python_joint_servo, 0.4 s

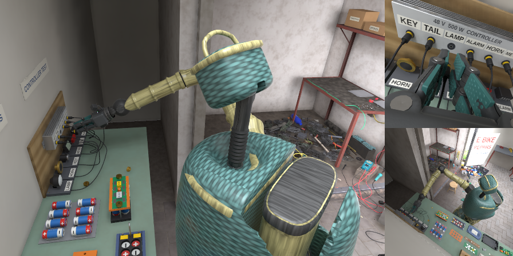R joints 115 37 51 97 125 0 -17, 921 -37 202, 59 70 -41, 76 -65 0, 12. Torso joints 593. Base. Camera -211 543 896, 52 -69 -50, -78 -62 4
arm.servo_j([2.008, 0.646, 0.893, 1.701, 2.184, -0.005, -0.289])
arm.gripper.move(0.012)
torso.move(0.593)
base.move(0.000, 0.000, 0.000)

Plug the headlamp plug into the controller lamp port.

arm.servo_j([2.008, 0.649, 0.896, 1.702, 2.183, -0.001, -0.289])
arm.gripper.move(0.000)
